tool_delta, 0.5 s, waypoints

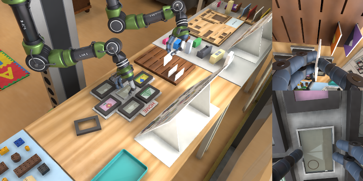R -28 803 806, -1 100 1, -76 -1 65, 52, tips 0 -33 146, 12 39 146, -12 32 147. L 217 718 1010, -37 82 -44, 76 -1 -65, 0, tips 0 6 144, 12 -7 146, -12 -7 146. Base. Camera 839, 2 71 71, 100 -4 0

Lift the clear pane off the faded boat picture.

R499500498500500500475t500524496i500500500m500468492 L500500500t500469479i500531480m500531480 B500500500
